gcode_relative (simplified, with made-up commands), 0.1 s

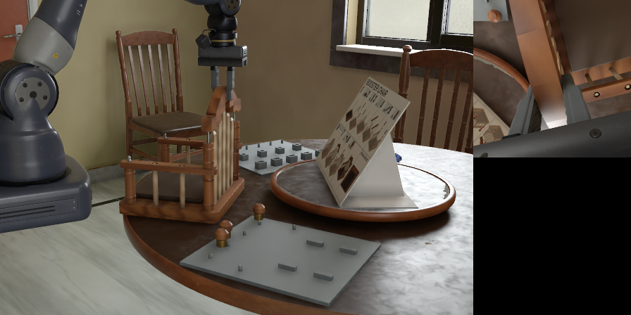R 536 102 284, 1 0 -100, -76 65 -1, 24. Base. Camera -83 -1221 535, 43 86 -27, 90 -44 1

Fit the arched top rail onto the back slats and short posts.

G91 G1 X0.5 Y0.1 Z-4.6 A0.0 B0.0 C0.0 S0.0
